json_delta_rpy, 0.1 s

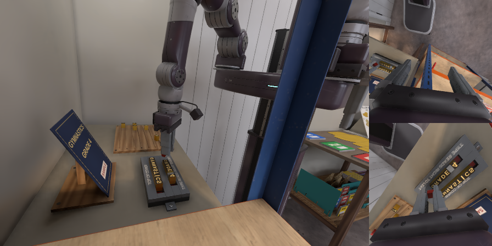R 410 -85 926, -4 0 -100, 82 57 -3, 17. L 269 208 1111, 0 0 -100, 0 100 0, 94. Base. Camera 672 307 1166, -60 -74 -30, -79 60 11

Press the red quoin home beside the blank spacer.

{"right": {"position": {"x": 5.2, "y": 14.4, "z": 0.0}, "rotation": {"roll": -0.1, "pitch": 0.8, "yaw": -7.1}, "grip": 0.09}, "left": {"position": {"x": 0.3, "y": 0.3, "z": -0.1}}}
